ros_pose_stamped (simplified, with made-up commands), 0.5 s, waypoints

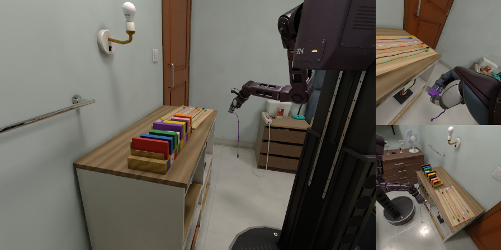R 119 -557 881, 30 -7 -95, -22 -98 0, 11, tips 12 29 104, 20 51 106, 5 52 105, -8 36 47, -18 35 43. Base. Camera 567 573 1214, -14 -93 -34, -99 14 3
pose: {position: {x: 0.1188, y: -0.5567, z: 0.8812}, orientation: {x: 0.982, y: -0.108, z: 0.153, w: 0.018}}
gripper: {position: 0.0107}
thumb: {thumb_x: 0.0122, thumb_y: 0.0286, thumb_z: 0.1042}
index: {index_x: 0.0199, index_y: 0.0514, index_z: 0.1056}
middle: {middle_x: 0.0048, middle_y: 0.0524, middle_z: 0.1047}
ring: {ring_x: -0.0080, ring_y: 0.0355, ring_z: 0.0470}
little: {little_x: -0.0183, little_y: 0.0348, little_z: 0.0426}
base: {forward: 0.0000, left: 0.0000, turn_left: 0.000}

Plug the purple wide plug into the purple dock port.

pose: {position: {x: 0.1186, y: -0.5557, z: 0.8788}, orientation: {x: 0.981, y: -0.112, z: 0.155, w: 0.018}}
gripper: {position: 0.0000}
thumb: {thumb_x: 0.0146, thumb_y: 0.0485, thumb_z: 0.0963}
index: {index_x: 0.0181, index_y: 0.0403, index_z: 0.1016}
middle: {middle_x: 0.0045, middle_y: 0.0435, middle_z: 0.1008}
ring: {ring_x: -0.0081, ring_y: 0.0356, ring_z: 0.0468}
little: {little_x: -0.0177, little_y: 0.0341, little_z: 0.0433}
base: {forward: 0.0001, left: -0.0001, turn_left: 0.000}
